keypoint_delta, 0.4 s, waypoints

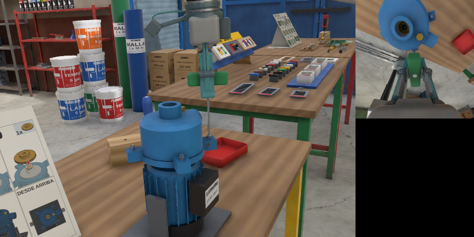R 49 148 628, 3 100 1, 3 -1 100, 20. Base. Camera 451, -2 31 95, 100 5 0

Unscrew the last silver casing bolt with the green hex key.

R503500496521500527467500481 B500500500
